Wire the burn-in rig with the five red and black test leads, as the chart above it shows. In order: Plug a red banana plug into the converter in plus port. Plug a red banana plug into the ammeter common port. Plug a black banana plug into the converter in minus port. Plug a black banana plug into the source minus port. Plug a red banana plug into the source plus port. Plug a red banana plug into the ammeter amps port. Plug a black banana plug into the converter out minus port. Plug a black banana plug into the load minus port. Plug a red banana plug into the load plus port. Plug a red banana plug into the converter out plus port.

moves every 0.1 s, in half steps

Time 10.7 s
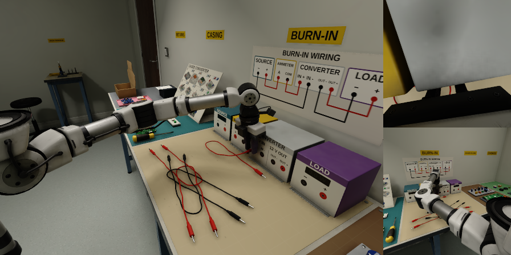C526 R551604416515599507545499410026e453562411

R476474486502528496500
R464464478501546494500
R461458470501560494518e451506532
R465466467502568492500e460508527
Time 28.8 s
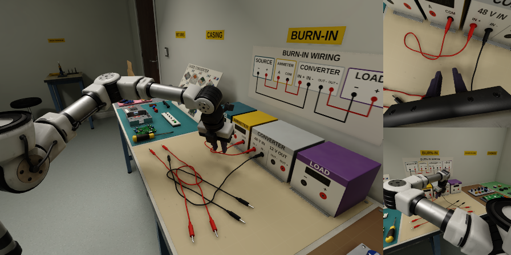C526 R517597408519593533587499451026e424542424

R378508512496444503500
R377506511496444503500
R377506511496444503500
R378506510496444503500
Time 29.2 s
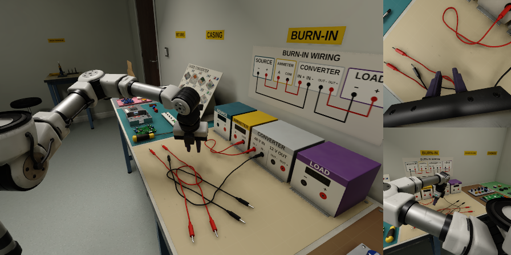C526 R493598411505593536599499487026e410540427

R381510511496444503500
R392518512495448502500
R412526513496454500500
R445532513497470501500
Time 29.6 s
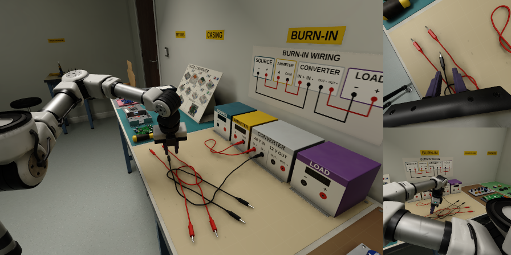C526 R473602413494594533598499521026e395540428

R477532511499486502500
R497522507
R501510503
hold
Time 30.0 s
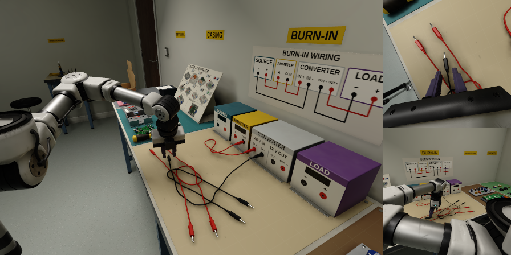C526 R471606414492594533597500524026e393541429

hold
hold
R498510508500504500500
R496522518500506500500
R493532523500506500500
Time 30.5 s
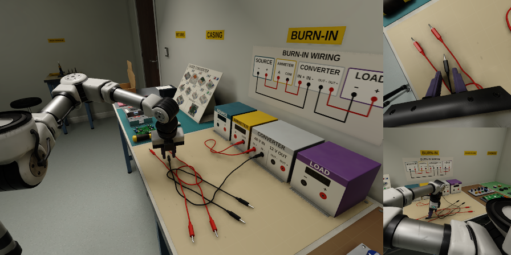C526 R471609416493594533598500521026e392542429

R493534523500506500500
R495530515
R498520508
R500510504
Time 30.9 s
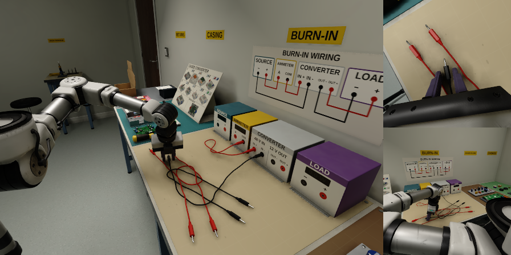C526 R470614419493594533598500519026e390545430

hold
R501504503500500500474
hold
hold
hold
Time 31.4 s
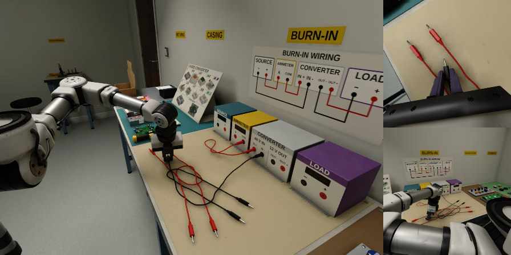C526 R470614419493594533598501519012e390545430

hold
hold
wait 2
R504482506501508498500
R511460514500518500500
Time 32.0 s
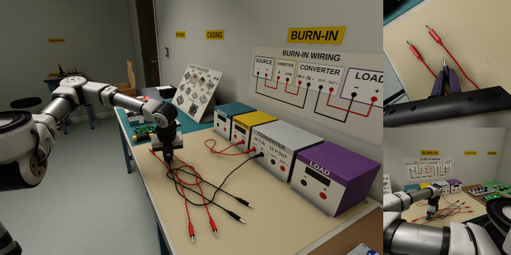C526 R470614419493594533598501519011e389545429

R526442537502538501500
R546442560503554499500
R561460581505562498500
R567480590505564498500
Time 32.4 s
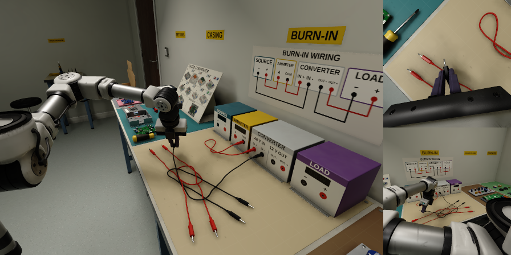C526 R478602430505594534599501485011e387542429

R571492592505564498500
R571494592504564497500
R571496592504564497500
R571498592504564495500
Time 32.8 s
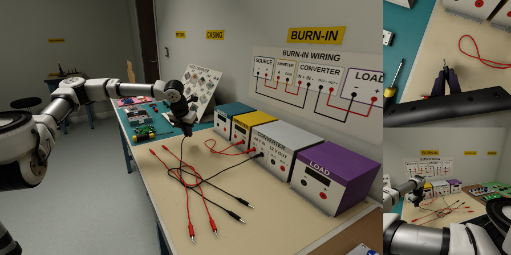C526 R491601448520593530583501444011e390547430

R572500590504562495500
R573502587504560495500
R571510574504552497500
R567518559502542496500
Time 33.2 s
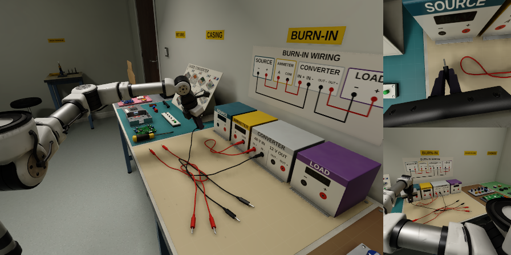C526 R505602465532592521554500416011e399553431

R552518539501526498500
R537514520
R521506508
hold
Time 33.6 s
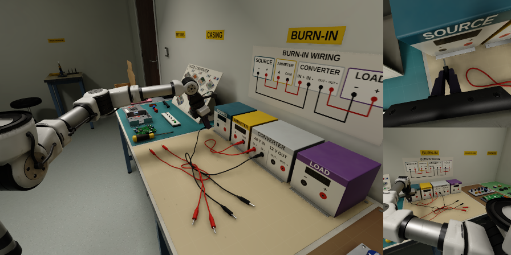C526 R513605471535592517544500410011e408557430

R502500501
hold
hold
hold
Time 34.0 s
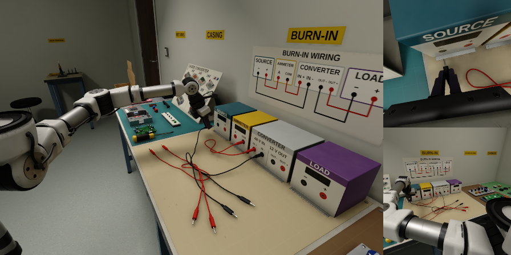C526 R514605471535592517544500410011e408557430

hold
hold
hold
hold
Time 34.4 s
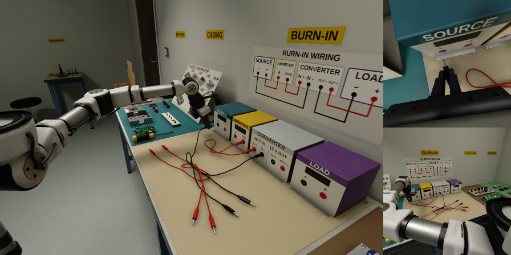C526 R514605471535592517544500410011e408557430

hold
hold
R509500504
R516500508
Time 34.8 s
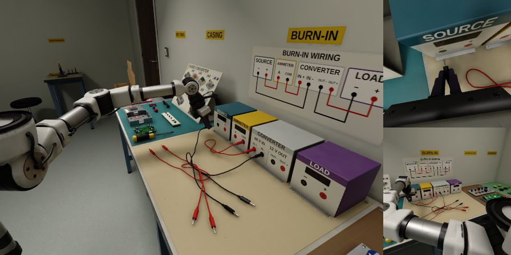C526 R514604471535592517544500410011e409557430

R521500508
R519500507
R518500509
R520500510
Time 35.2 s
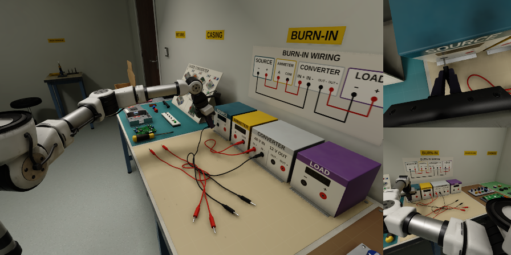C526 R518604473535592517544500410011e414557429

R523500511
R524500514
R524500514503500499500
R522500510
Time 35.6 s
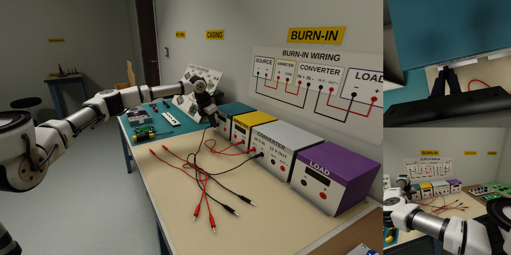C526 R521604474534593516544499410011e420557428

hold
R514500509
hold
hold
R507500503
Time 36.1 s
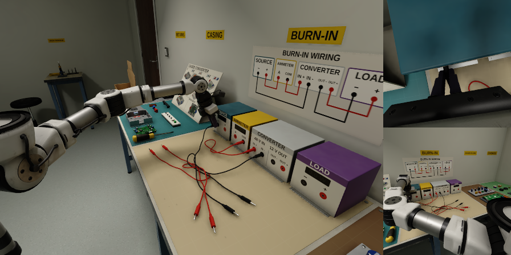C526 R522604474534593516544500410011e421557428

R500500500
R496498498
R496498498
R496498498
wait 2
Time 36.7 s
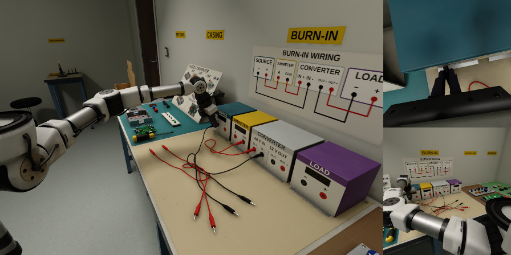C526 R522605474535592518544500410011e418557428

R500498500500500500515
R502498501
hold
hold
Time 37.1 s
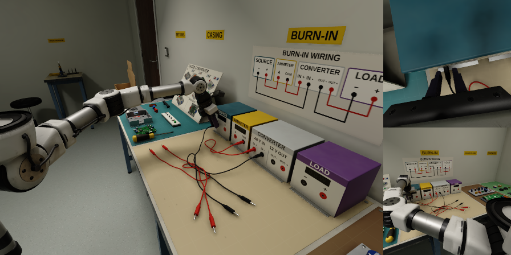C526 R522604475535592518544500410026e419557428

hold
R498496499
R486484493500492500500
R468472482500480500500
R443464466499462502500
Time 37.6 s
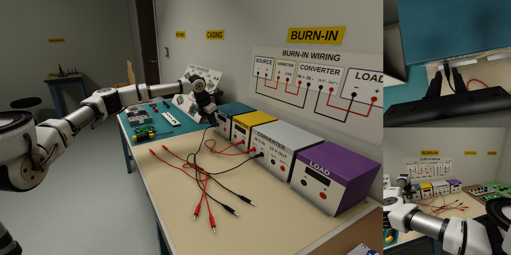C526 R519602473534592520549500413026e415555429

R422466451497448501500e422462509
R410480438496436503500e418464505
R405494434496432503500
R404502431496430503500
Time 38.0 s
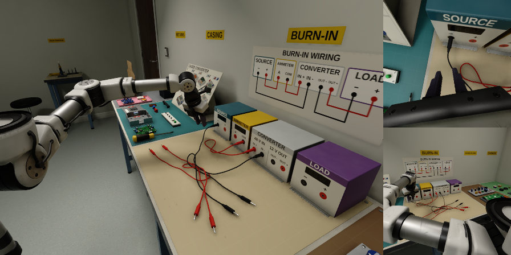C526 R503597462523592531580500440026e400547430

R403504431495428502500
R402506428495428502500
R403508426495428502500
R403508426495428502500
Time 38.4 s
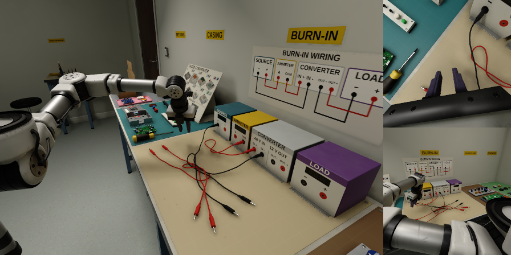C526 R483598448506593536599500485026e390541429

R403506426496428500500
R403506426496428500500
R404510427495428502500
R414518438495432502500
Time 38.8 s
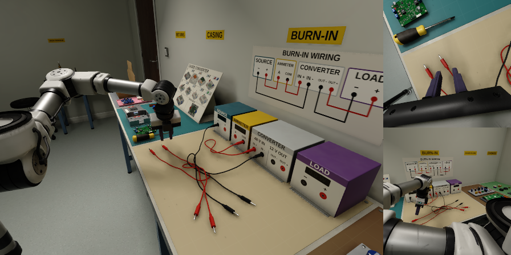C526 R464599433489594533594499533026e382537427

R429528454496442500500
R453532477497462501500
R478532494
R494520504499496502500
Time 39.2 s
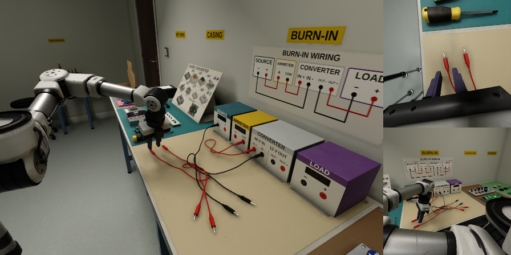C526 R454605427481594528581499558026e377538426

R499510502
hold
hold
hold
R497510507
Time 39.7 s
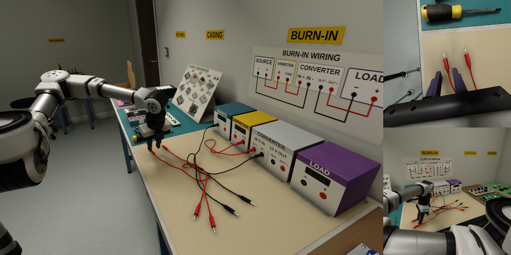C526 R454606428480594528581500558026e377539426

R490522515
R486532520500498500500e485526504
R487534518e485526504
R491528514e488518503
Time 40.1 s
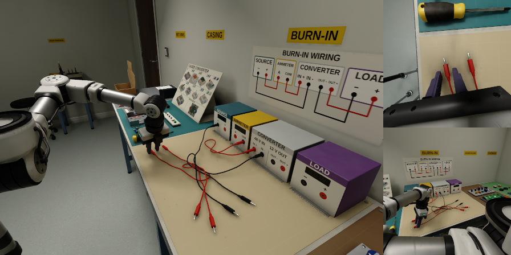C526 R452612431480594527581500559026e375543427

R494520508
R498510504
hold
R500504500498500499474
hold
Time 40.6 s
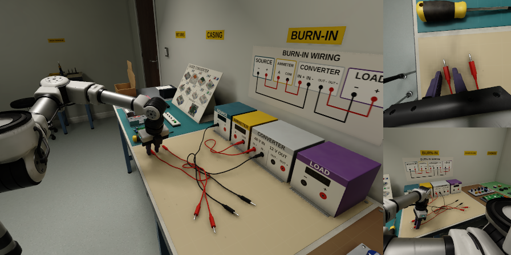C526 R451614432480594527581500559026e375544427

hold
hold
R501504503
hold
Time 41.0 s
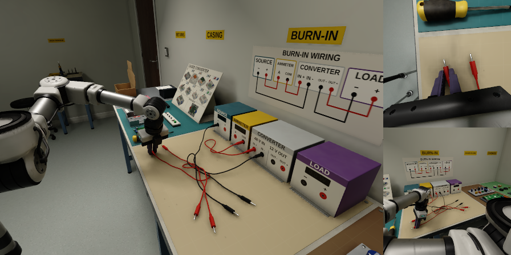C526 R451614432480594527581500559011e374544427

hold
hold
R505482504500510500500
R514458509500522500500
R537442516500542500500
